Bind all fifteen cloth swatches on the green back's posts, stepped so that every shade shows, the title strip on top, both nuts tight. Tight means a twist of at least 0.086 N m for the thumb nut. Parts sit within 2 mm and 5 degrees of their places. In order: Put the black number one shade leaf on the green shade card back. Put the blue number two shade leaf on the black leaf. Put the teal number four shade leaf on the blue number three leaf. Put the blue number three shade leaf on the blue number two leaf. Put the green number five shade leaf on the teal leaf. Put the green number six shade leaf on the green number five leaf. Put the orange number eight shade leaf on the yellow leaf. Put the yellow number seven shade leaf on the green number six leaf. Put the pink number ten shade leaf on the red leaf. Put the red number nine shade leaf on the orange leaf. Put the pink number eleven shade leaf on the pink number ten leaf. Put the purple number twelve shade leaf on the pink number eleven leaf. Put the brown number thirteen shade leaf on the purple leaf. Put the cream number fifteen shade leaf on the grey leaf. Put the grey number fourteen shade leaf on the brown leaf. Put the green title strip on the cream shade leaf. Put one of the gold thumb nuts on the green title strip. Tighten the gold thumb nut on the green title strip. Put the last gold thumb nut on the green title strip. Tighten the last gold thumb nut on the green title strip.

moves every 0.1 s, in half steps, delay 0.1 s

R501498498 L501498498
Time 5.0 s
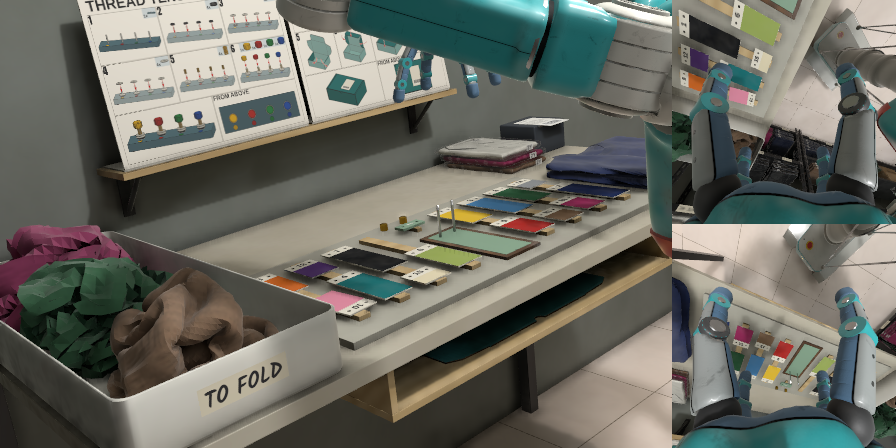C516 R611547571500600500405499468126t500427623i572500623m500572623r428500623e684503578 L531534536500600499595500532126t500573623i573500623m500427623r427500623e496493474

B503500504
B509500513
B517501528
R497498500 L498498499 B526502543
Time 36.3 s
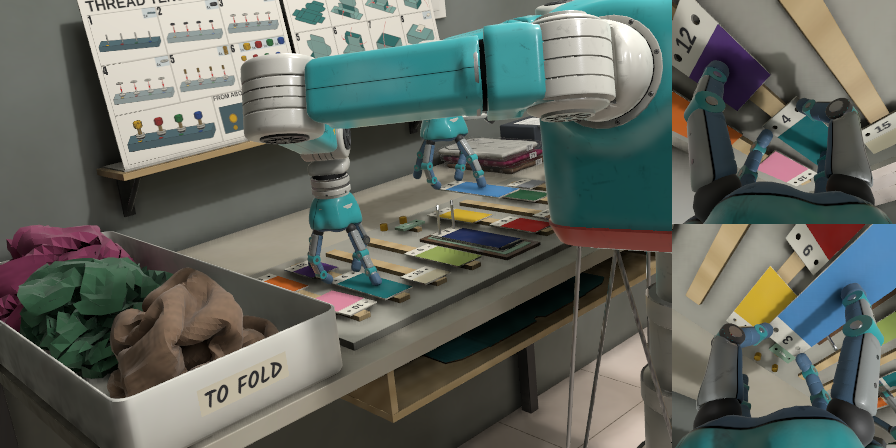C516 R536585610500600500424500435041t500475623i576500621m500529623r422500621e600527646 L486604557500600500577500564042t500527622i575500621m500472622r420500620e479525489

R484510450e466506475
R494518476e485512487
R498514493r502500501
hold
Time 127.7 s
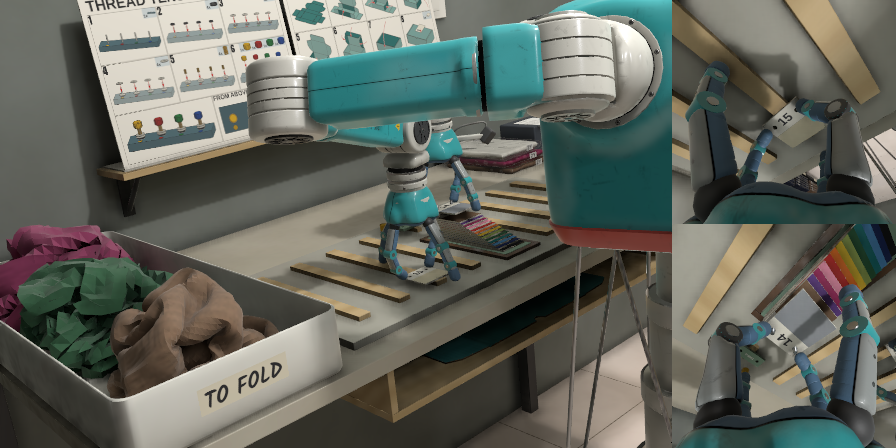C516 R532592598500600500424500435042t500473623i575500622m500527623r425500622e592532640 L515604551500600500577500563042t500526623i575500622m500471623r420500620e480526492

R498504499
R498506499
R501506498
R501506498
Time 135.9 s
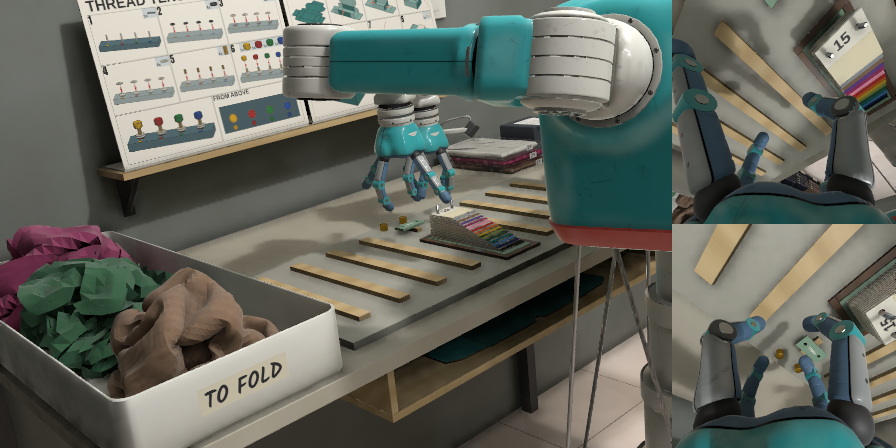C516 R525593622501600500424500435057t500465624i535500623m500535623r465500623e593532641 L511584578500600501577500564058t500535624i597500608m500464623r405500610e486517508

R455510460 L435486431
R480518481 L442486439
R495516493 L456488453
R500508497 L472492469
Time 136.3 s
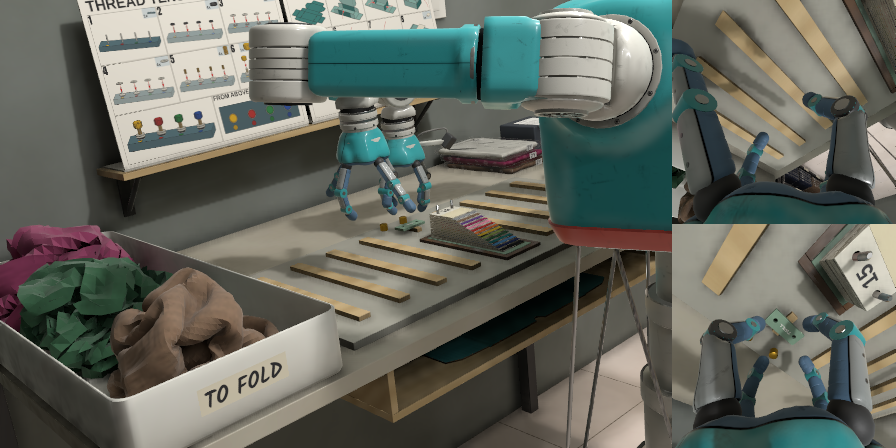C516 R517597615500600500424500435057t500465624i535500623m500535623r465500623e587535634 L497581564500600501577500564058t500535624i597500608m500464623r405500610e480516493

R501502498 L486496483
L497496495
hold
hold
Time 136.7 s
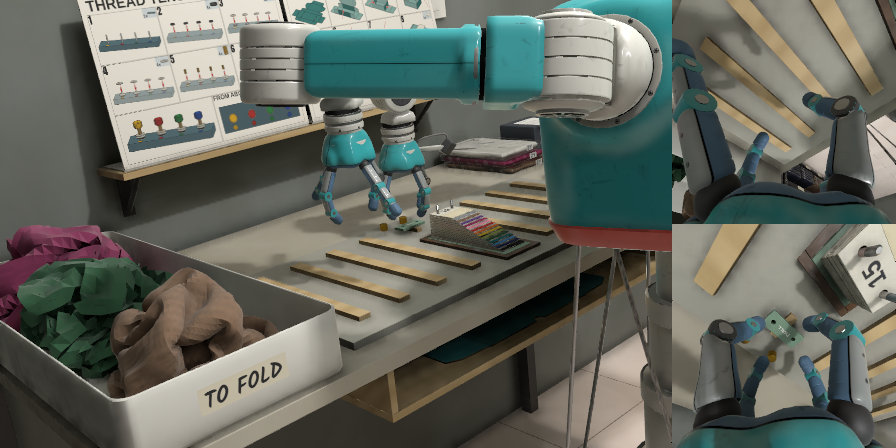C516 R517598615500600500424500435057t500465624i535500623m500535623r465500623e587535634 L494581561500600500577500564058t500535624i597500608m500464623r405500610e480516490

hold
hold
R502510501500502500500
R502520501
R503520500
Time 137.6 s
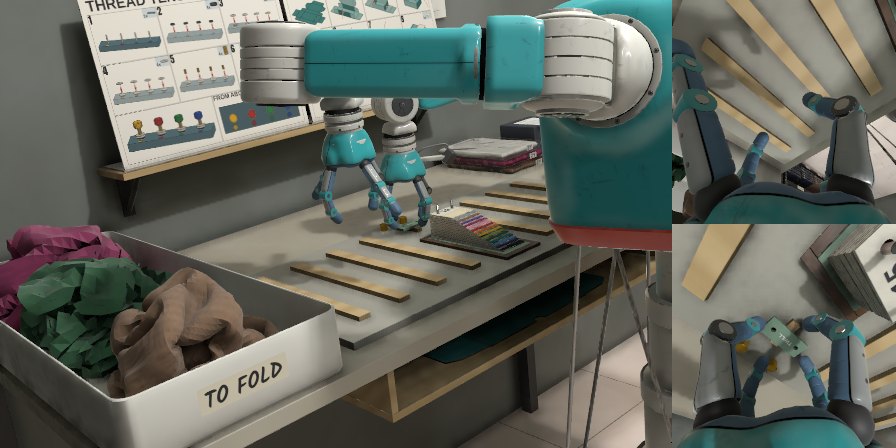C516 R517603615500600500423500436057t500465624i535500623m500535623r465500623e587538634 L494581561500600500577500564058t500535624i597500608m500464623r405500610e480515490

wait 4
R501498498t500509500i492500500m500491500r509500500
R501500498t500503499i497500499m500497499r503500499
Rt500507498i490500498m500490498r511500498
R503500500t500506500i495500500m500498500r506500500
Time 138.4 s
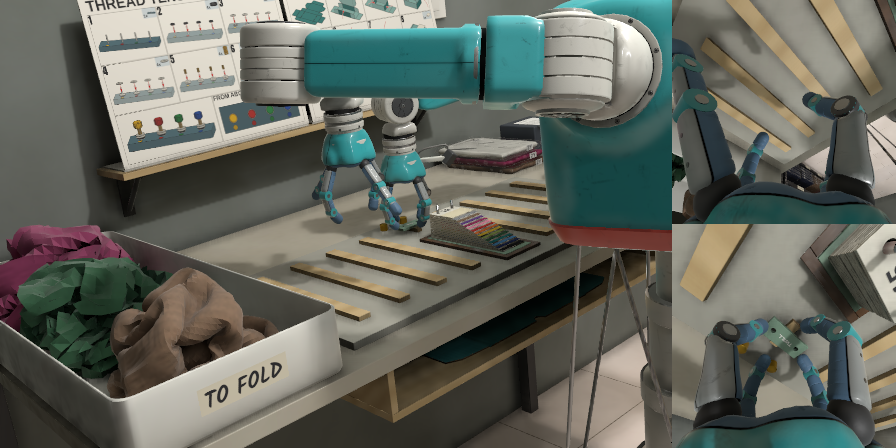C516 R517603615500600500423500436048t500469623i531500623m500531623r469500623e587538634 L494581561500600500577500564058t500535624i597500608m500464623r405500610e480516490

Rt500504501i497500501m500501501r504500501
Rt500503501i498500501r503500501
Rt500502499m500497499r503500499
Rt500508497i489500496m500488497r511500496
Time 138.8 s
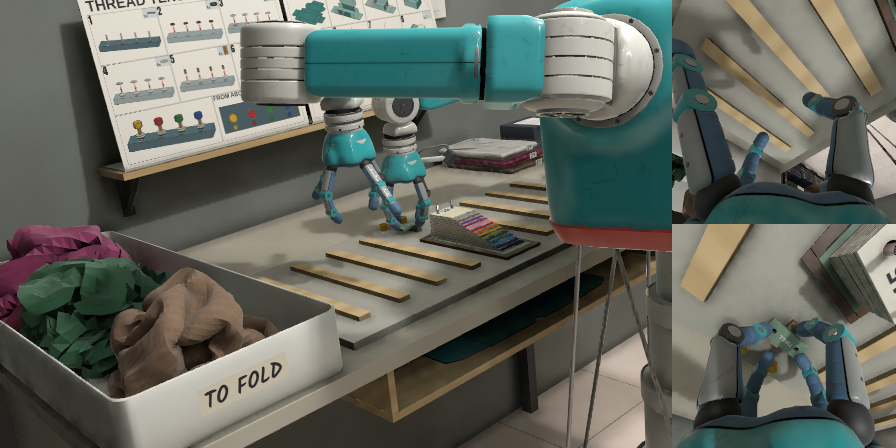C516 R517603615500600500423500436042t500474623i526500623m500529623r475500623e587538634 L494581561500600500577500564058t500535624i597500608m500464623r405500610e480516490

Rt500513495i482500493m500481493r518500492
Rt500515494i482500492m500478492r518500492
R501498498r512500495
R501482498i496500498r504500498
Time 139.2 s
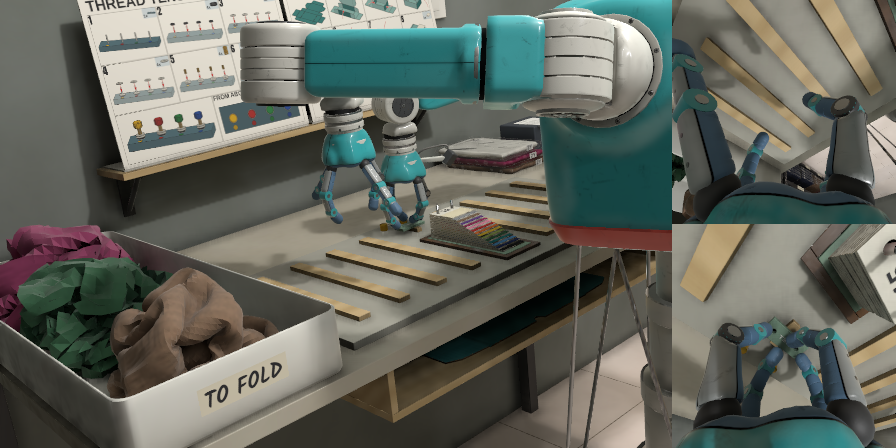C516 R517603615500600500423500436042t500474623i509500616m500529623r493500616e587538634 L494581561500600500577500564058t500535624i597500608m500464623r405500610e480516490

R503462497t500514494i501500501m500480492r499500501
R505434494t500513495i504500503m500482493r496500502
R513416487t500511496i505500503m500484494r495500503e508454515
R532430464i505500503m500485495r495500503e513458519
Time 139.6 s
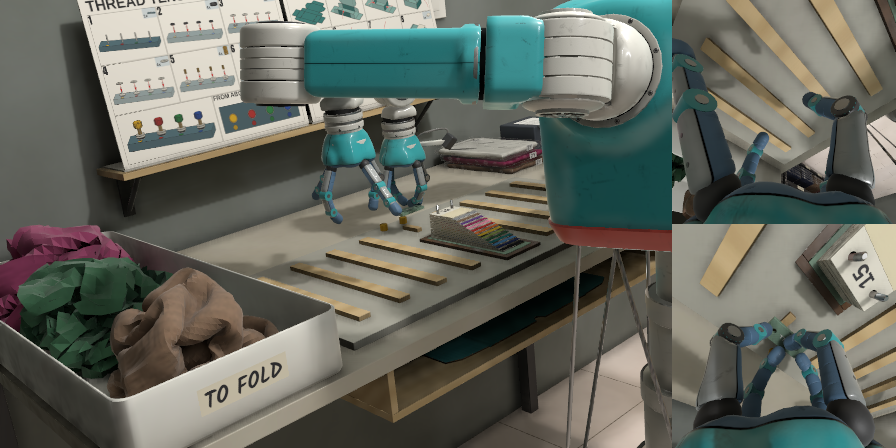C516 R518591614500600500423500436041t500474623i511500618m500529623r491500617e588531636 L494581561500600500577500564058t500535624i597500608m500464623r405500610e480515490

R551454441t500510497i504500502m500486495r496500502
R561478433t500509497r497500501
R555492439m500487496
R539508457i502500501r498500501
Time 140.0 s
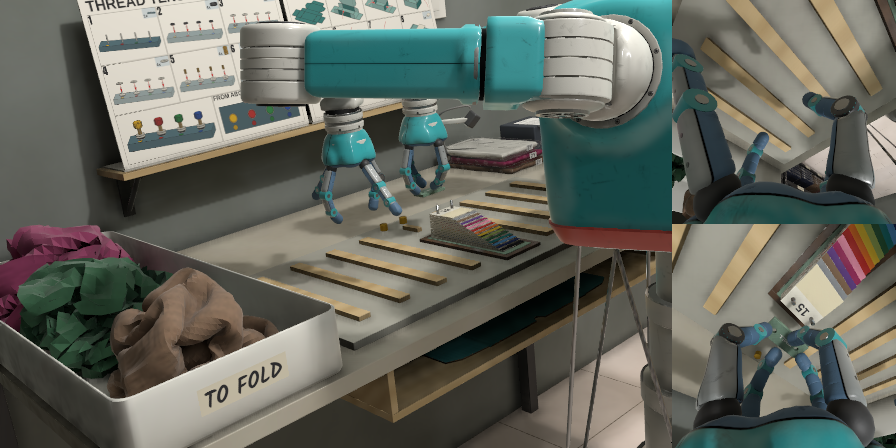C516 R530585601500600500423500436041t500474623i514500619m500529623r487500619e592528640 L494581561500600500577500564058t500535624i597500608m500464623r405500610e480516490

R519516477t500508497m500488496r498500501
R508512491i502500500
hold
L501498498
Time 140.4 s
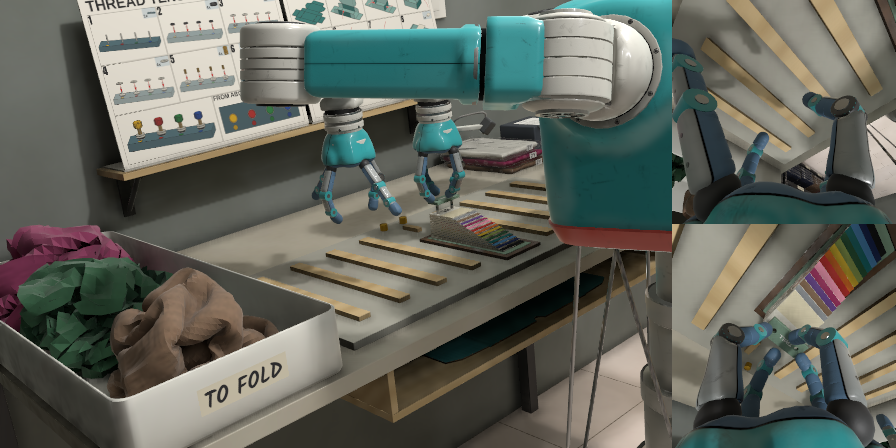C516 R532587598500600500423500436041t500474623i516500620m500529623r486500620e592530640 L494581561500600500577500564058t500535624i597500608m500464623r405500610e480516490

hold
Rt500509496i499500499m500487495r501500499
Rt500510496i498500499m500486495r502500499
Ri497500499m500485494
Rt500512495i496500498m500482493r504500498
Ri496500499r504500498
Ri498500499
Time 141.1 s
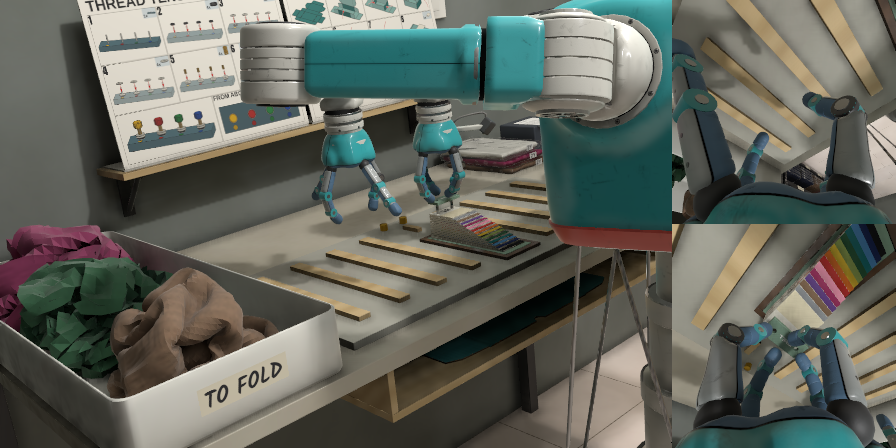C516 R532588598500600500423500436041t500474623i513500618m500529623r488500618e592530640 L494581561500600500577500564058t500535624i597500608m500464623r405500610e480516490

Rt500512496m500483494r501500500
Rt500511496i501500501m500484494r499500501
R500500500i502500501r498500501
R500502500t500510496i503500501m500485495r498500501
R503504500i503500501m500486495r497500501
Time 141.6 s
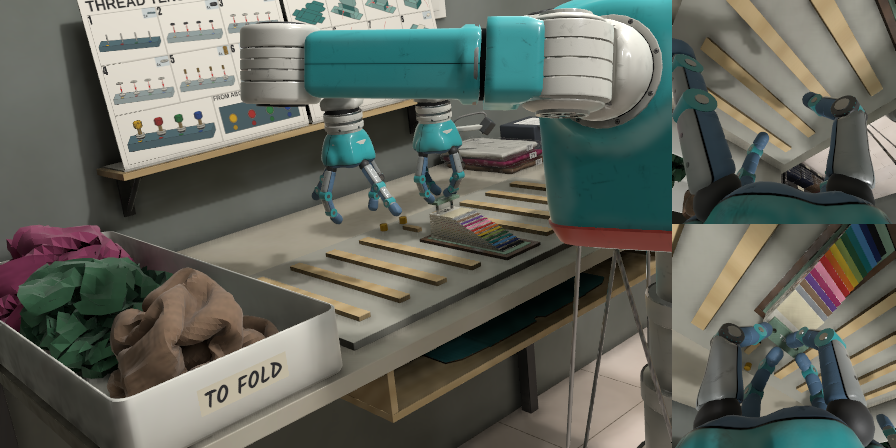C516 R532588598500600500423500436041t500474623i513500618m500529623r489500618e592530640 L494581561500600500577500564058t500535624i597500608m500464623r405500610e480516490

R503506500t500509497m500487496
R501506498
R498504496m500486495
R501504498
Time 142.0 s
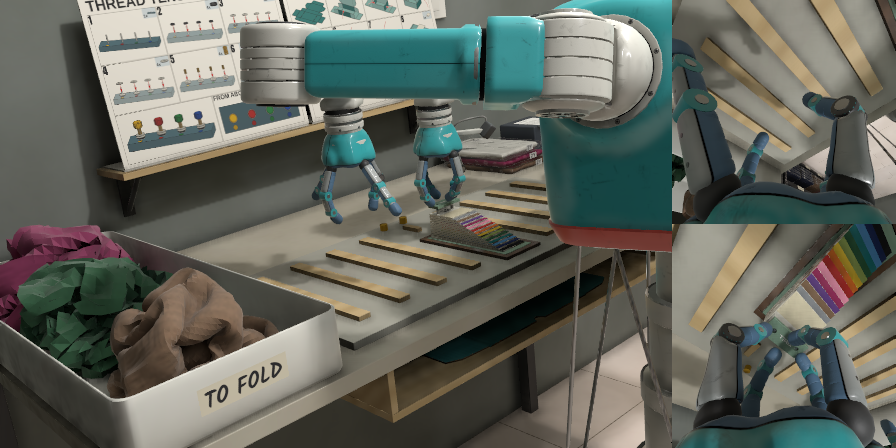C516 R532589598500600500423500436041t500474623i515500619m500529624r487500619e592531640 L494581561500600500577500564058t500535624i597500608m500464623r405500610e480516490

R503504503
R503502503
R500500500
R501502498
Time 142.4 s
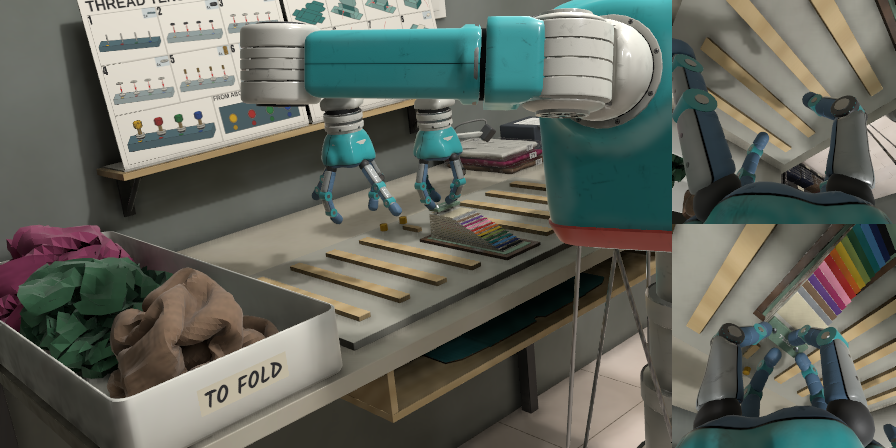C516 R532591599500600500423500436041t500473624i515500619m500528623r487500619e592532640 L494581561500600500577500564058t500535624i597500608m500464623r405500610e480516490

R504502498
R504504498
R501504498
R501506498500500500500
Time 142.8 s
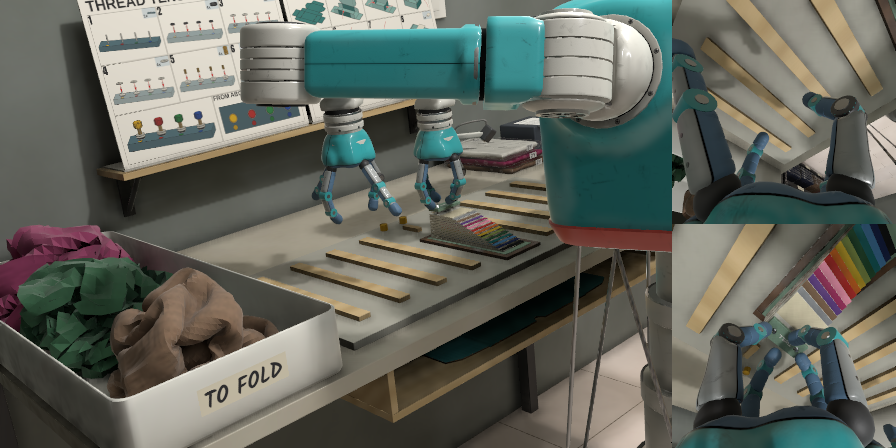C516 R532591598500600500423500436041t500473624i515500619m500528623r487500619e592532640 L494581561500600500577500564058t500535624i597500608m500464623r405500610e480516490

R501508498
hold
hold
Rt500510496i499500500r501500500
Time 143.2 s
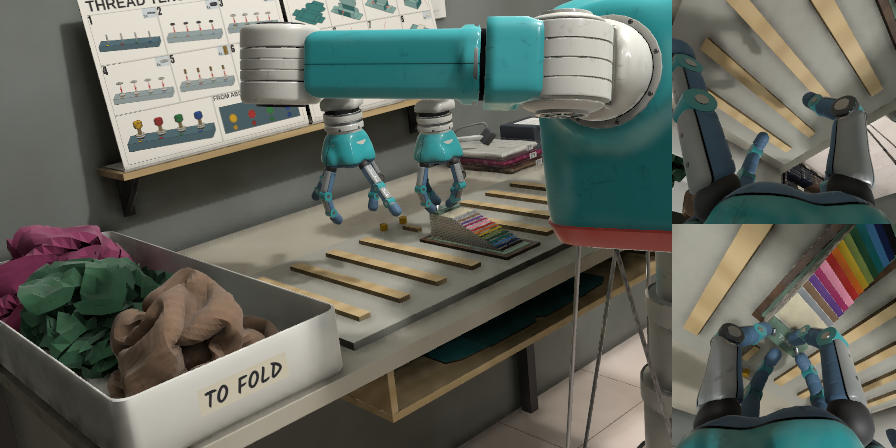C516 R532592598500600500423500436041t500473624i515500619m500528623r487500619e592533640 L494581561500600500577500564058t500535624i597500608m500464623r405500610e480516490

Rt500507497i503500501m500490496r497500501
Rt500499499i511500503m500498499r488500503
Rt500493500i519500504m500506500r480500504
Rt500491500i518500503m500507500r481500503
Rm500508500
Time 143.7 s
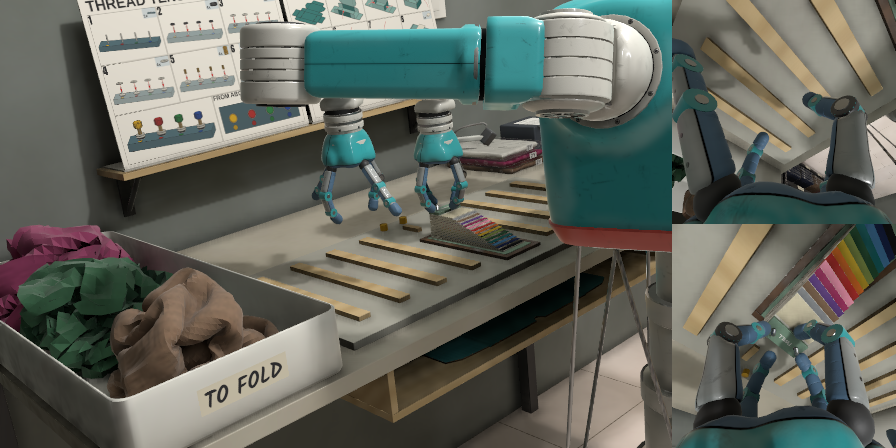C516 R532592598500600500423500436050t500468623i530500623m500531623r471500623e592533640 L494581561500600500577500564058t500535624i597500608m500464623r405500610e480516490

Rm500504500
Rt500499500i502500500
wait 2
R501496498
R501484498
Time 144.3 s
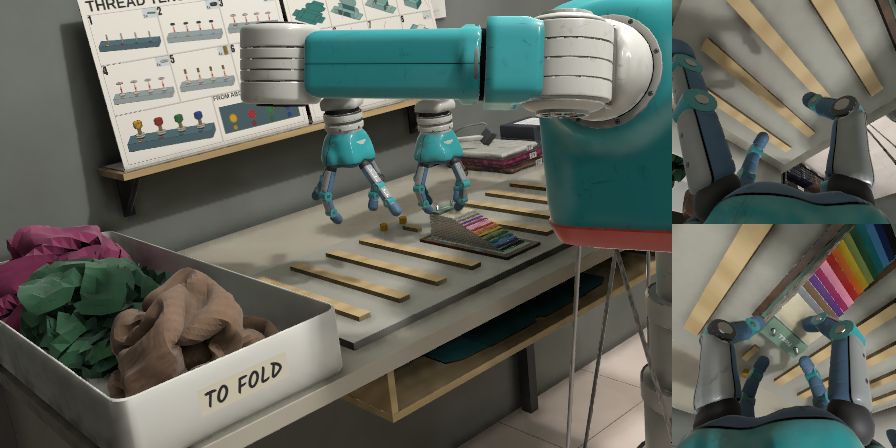C516 R532592598500600500423500436058t500464623i535500623m500535623r465500623e592533640 L494581561500600500577500564058t500535624i597500608m500464623r405500610e480516490

R500470500
R483462514500488500500
R462464533500472500500
R443482546500462500500
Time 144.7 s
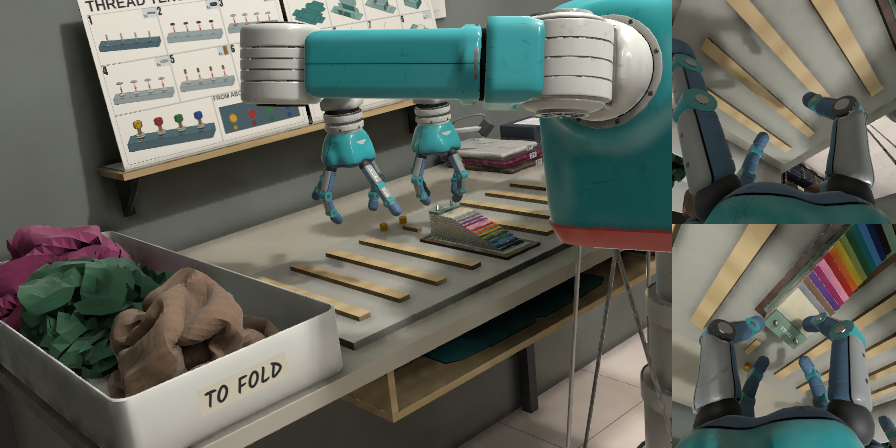C516 R529586601500600500428500431058t500464623i535500623m500535623r465500623e591529639 L494581561500600500577500564058t500535624i597500608m500464623r405500610e480516490

R434504554500454500500
R433522556500450500500
R433534556500448500500
R441540550502450501500
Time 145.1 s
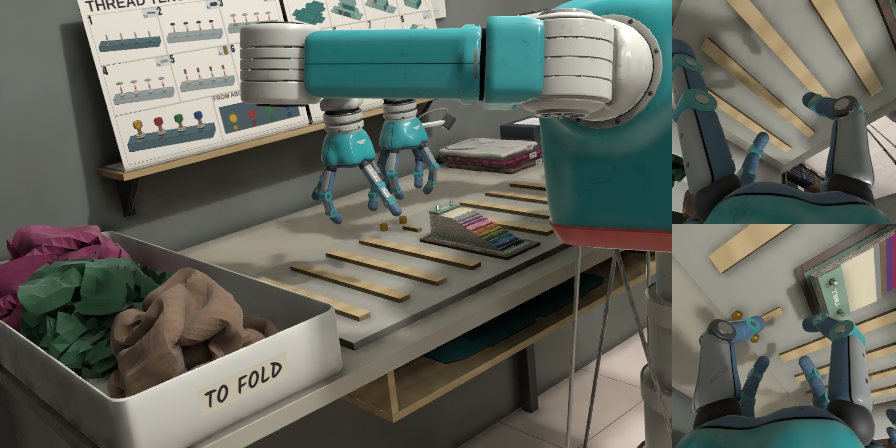C516 R515589613501600499455500411057t500464623i535500623m500535623r465500623e584531632 L494581561500600500577500564058t500535624i597500608m500464623r405500610e480516490

R450542542502452501500
R469538528502460501500
R487530513502470501500
R496518505502482501500
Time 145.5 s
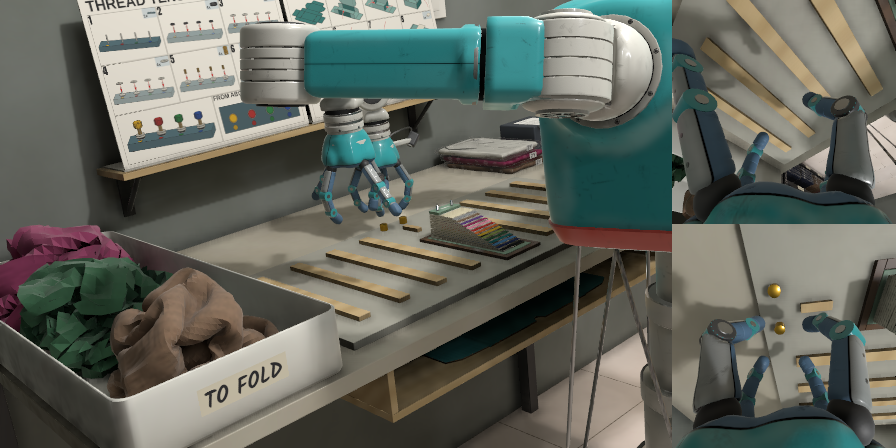C516 R506598620500600500486500401057t500464623i535500623m500535623r465500623e578536623 L494581561500600500577500564058t500535624i597500608m500464623r405500610e480516490

R500508500
R501502498
hold
hold
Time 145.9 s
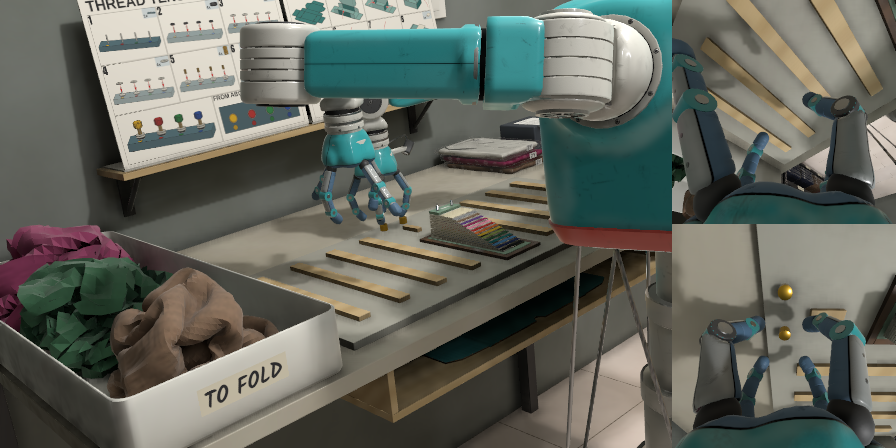C516 R505600621500600500491500400057t500464623i535500623m500535623r465500623e577536623 L494581561500600500577500564058t500535624i597500608m500464623r405500610e480516490

R501500498t500503500i498500500m500498500r502500500
R503506497t500511500i490500500m500489500r510500500
R503510497t500512500i488500500m500488500r511500500
R503512500t500512500i488500500m500488500r512500500
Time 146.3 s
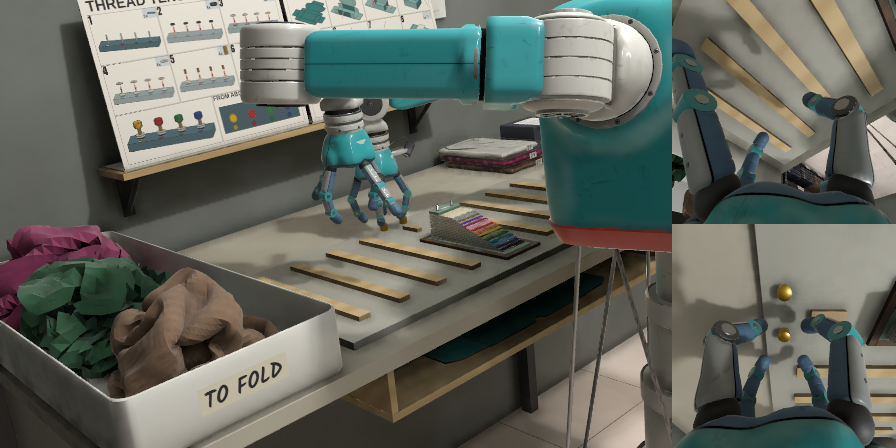C516 R505601620500600500491500400047t500470623i531500623m500530623r470500623e578537623 L494581561500600500577500564058t500535624i597500608m500464623r405500610e480516490

R503512500t500504499i496500499m500496499r504500499
R501512498t500507498i491500497m500490497r510500497
R501508498t500502500i499500500m500498500r501500500
Rt500505498i493500498m500493498r506500498
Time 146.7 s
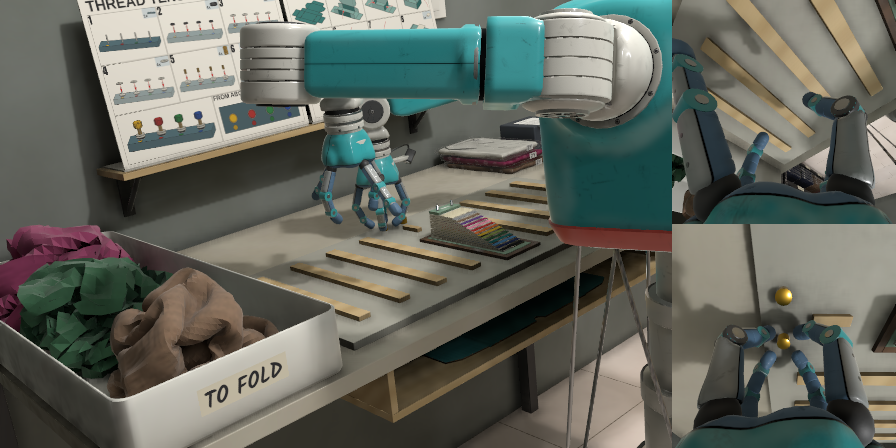C516 R506605620500600500491500400025t500481622i520500621m500519622r480500621e577539622 L494581561500600500577500564058t500535624i597500608m500464623r405500610e480516490

R501498498t500499501i501500502m500501502r499500502
Rt500502499i497500499m500497499r503500499
Rt500498502i502500502m500503502r498500502
Rt500498501m500502501
Rt500502501i498500501m500498501r502500501
Rt500505500i495500500m500496500r504500500
Rm500495500r505500500
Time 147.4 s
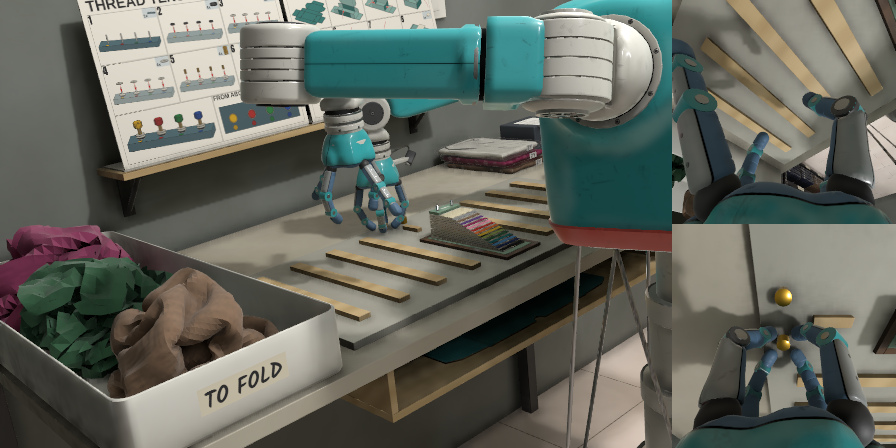C516 R506605620500600500491500400022t500482623i518500623m500518623r482500623e577539622 L494581561500600500577500564058t500535624i597500608m500464623r405500610e480516490

Rt500505500i495500500m500495500r505500500
Rt500505500i495500500m500495500r505500500
Rt500505500i495500500m500495500r505500500
Rt500503500i495500500m500495500r505500500
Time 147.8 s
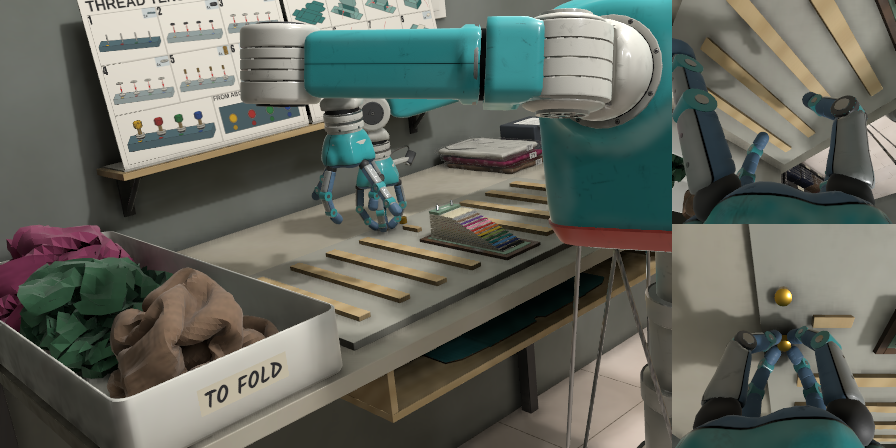C516 R506605620500600500491500400012t500488624i513500624m500513624r487500624e577539622 L494581561500600500577500564058t500535624i597500608m500464623r405500610e480516490

Rt500503498i496500498m500495497r504500498
Rt500507495i490500494m500489493r510500494
Rt500511493i484500490m500483489r516500490
Rt500511493i484500490
Rt500511494i485500491m500484491
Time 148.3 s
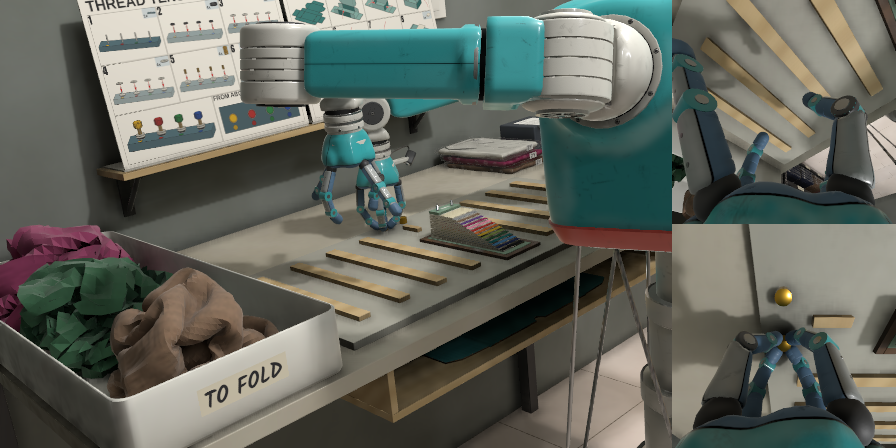C516 R506605620500600500491500400010t500489622i512500623m500512623r488500623e577539622 L494581561500600500577500564058t500535624i597500608m500464623r405500610e480516490

hold
Rt500510495
hold
R501494498500496500500
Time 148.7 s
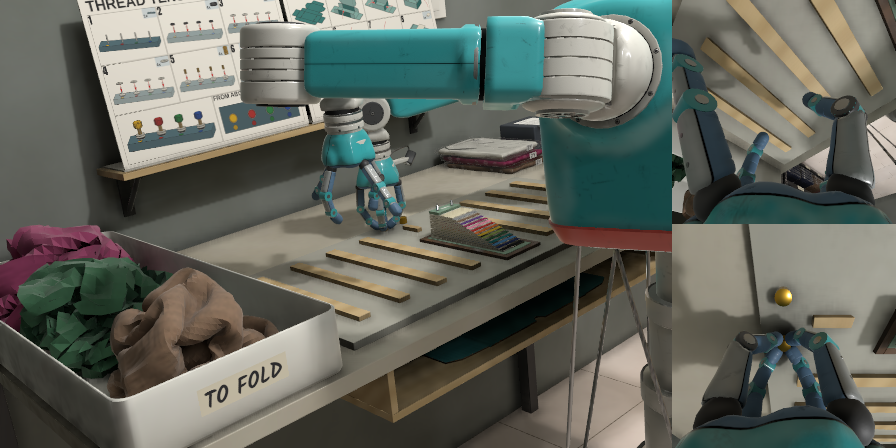C516 R506605620500600500491500400010t500489623i511500622m500512623r488500623e577539622 L494581561500600500577500564058t500535624i597500608m500464623r405500610e480516490

R501480498500480500500
R504460498500460500500e503474513
R514440486500436500500e513462529
R528430469498418499500e521460538
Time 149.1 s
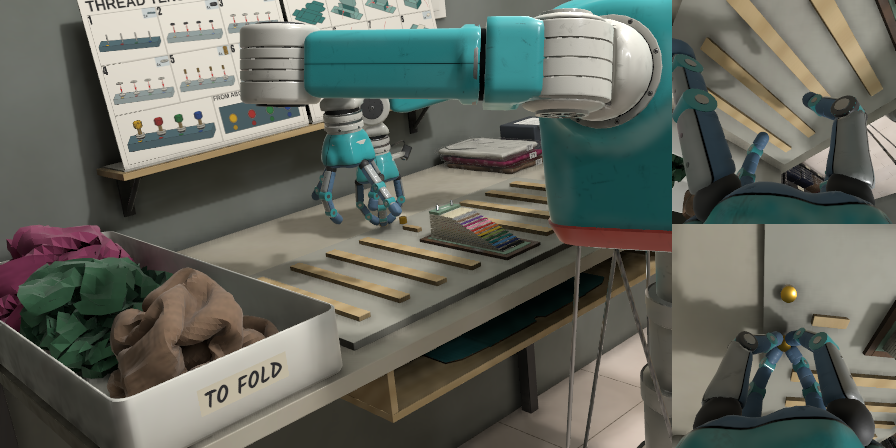C516 R506600620500600500513500401010t500489623i511500622m500512623r488500623e579534625 L494581561500600500577500564058t500535624i597500608m500464623r405500610e480516490

R544432453498404499500e533464545
R556442442500398500500e534470544
R562458435500392500500e530478536
R563474430498392499500e525488526
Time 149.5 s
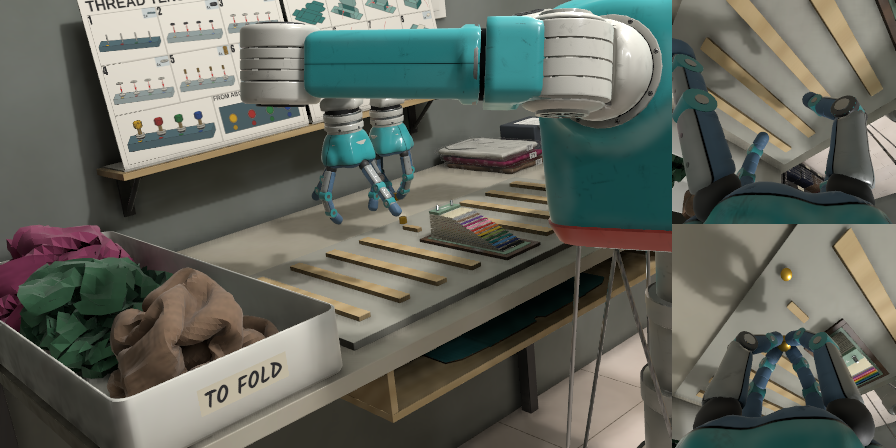C516 R516586609500600500576501435010t500489623i511500622m500512623r488500623e586527634 L494581561500600500577500564058t500535624i597500608m500464623r405500610e480516490

R563488430500396497500e519496518
R555500439500404497500e509500510
R535514461498414499500e506506505 Le502496501
R514522483498428499500
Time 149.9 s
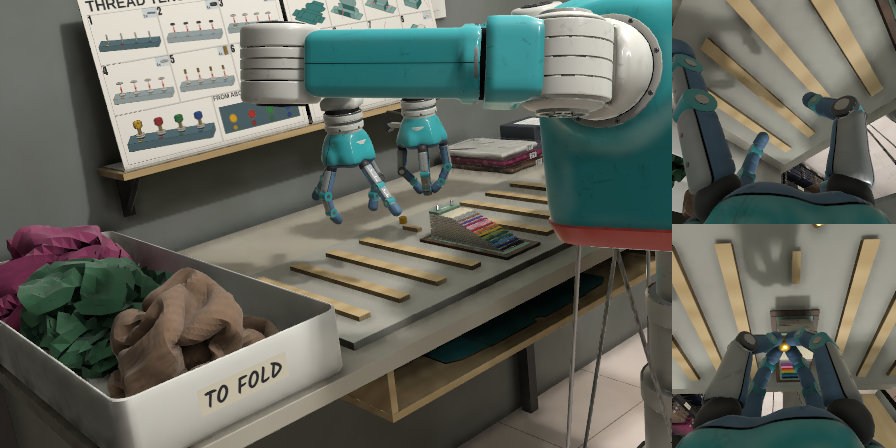C516 R528585596500600500600500505010t500489623i511500622m500512623r488500623e588527637 L494581561500600500577500564058t500535624i597500608m500464623r405500610e480515490

R505514494498458499500
R503504500500486500500
hold
hold
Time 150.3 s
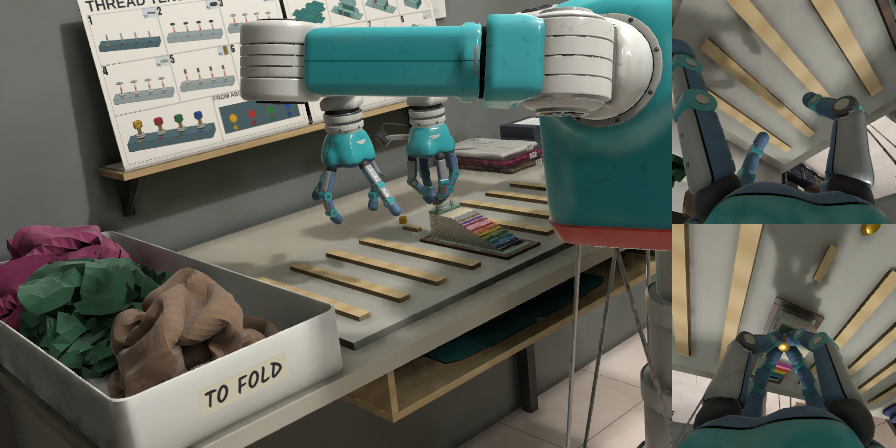C516 R529588595500600500595500532010t500489623i511500622m500512623r488500623e589528637 L494581561500600500577500564058t500535624i597500608m500464623r405500610e480515491

R501498498
hold
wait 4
R501498498500492500500
R503500500500484500500
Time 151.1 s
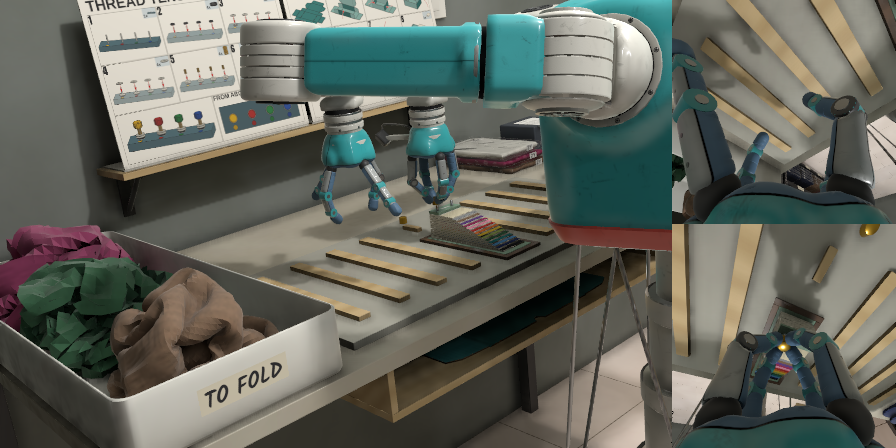C516 R529588595500600500595500532010t500489623i511500622m500512623r488500623e588528637 L494581561500600500577500564058t500535624i597500608m500464623r405500610e480515491

R502502501500480500500
R502502501500480500500
R501502498500480500500
R501504498500482500500
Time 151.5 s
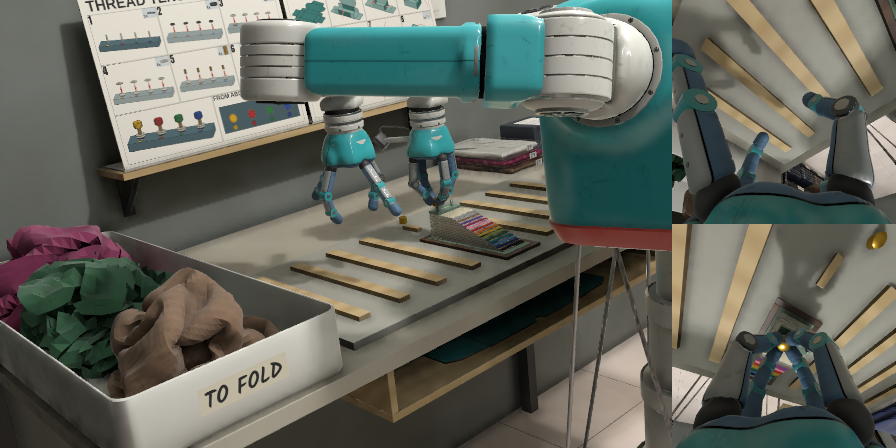C516 R529589595500600500589500545010t500489623i511500622m500512623r488500623e589529637 L494581561500600500577500564058t500535624i597500608m500464623r405500610e480515490

R501506498500488500500
R501504498
R500502500
R502504501
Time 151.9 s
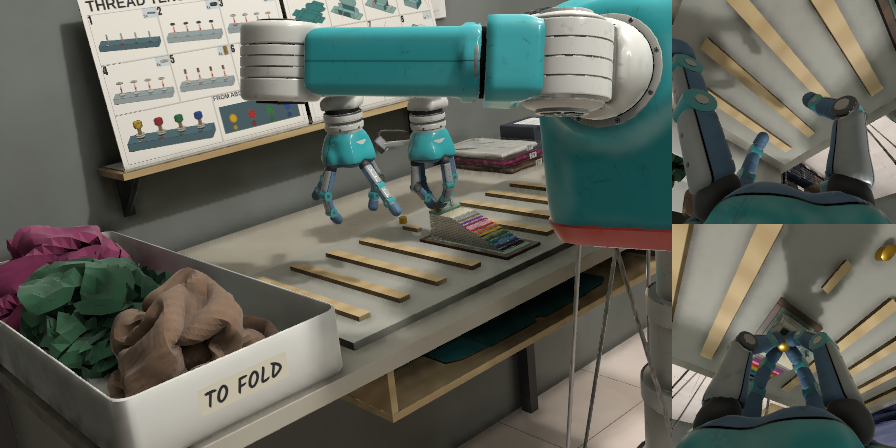C516 R529590595500600500585500552010t500489623i511500622m500512623r488500623e588529637 L494581561500600500577500564058t500535624i597500608m500464623r405500610e480515491

hold
R500498500
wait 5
R502498501502528501500i487500493
R503498500502560501500
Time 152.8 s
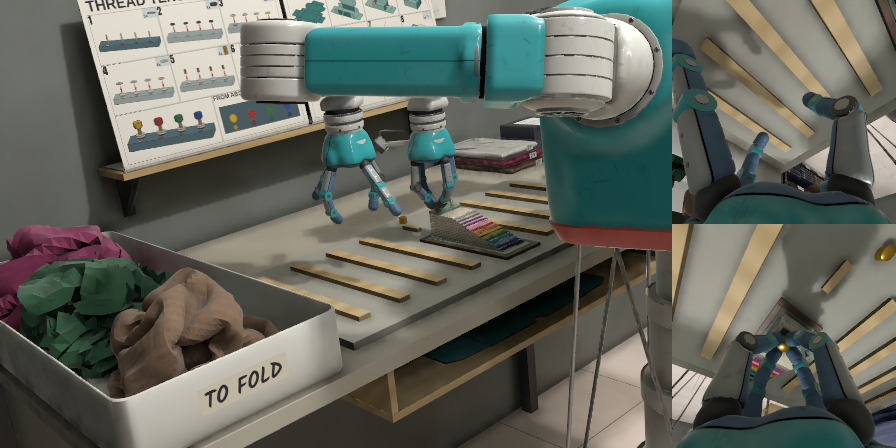C516 R529590595500600500589500545010t500489623i511500622m500512623r488500623e589530637 L494581561500600500577500564058t500535624i597500608m500464623r405500610e480515491

R503500500502588501500
R503500500500606500500
R503500500500614500500
R503500500500616500500e500504500
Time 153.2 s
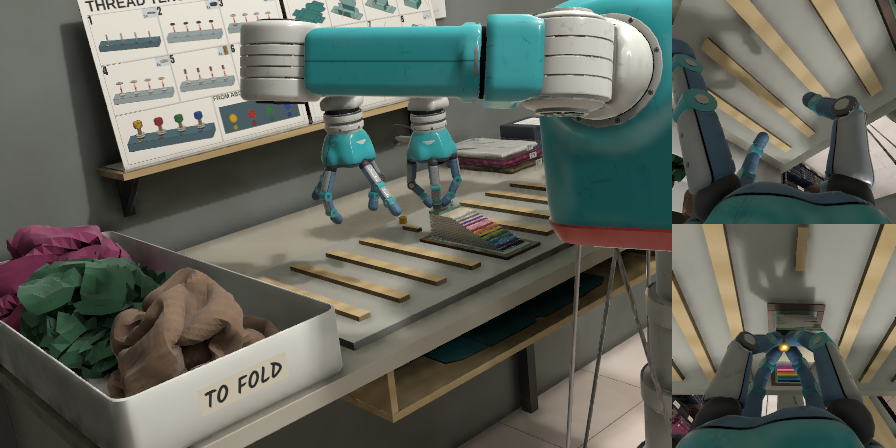C516 R529590595500600500596500473010t500489623i511500622m500512623r488500623e589531637 L494581561500600500577500564058t500535624i597500608m500464623r405500610e480515491

R503500500502616501500
R503500500502616501500
R503500500500616500500
R503500500500618500500
